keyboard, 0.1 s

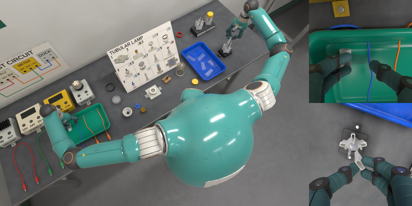R 457 943 852, -9 100 3, -77 -9 63, 2, tips 0 -10 145, 12 10 146, -12 7 146. L -551 1042 311, 2 100 2, 92 -3 40, 28, tips 0 23 146, 12 -22 147, -12 -22 146. Base. Camera 1074, -4 92 39, 100 5 0

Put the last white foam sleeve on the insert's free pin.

R> f1 x1 L> a6 r3 s1
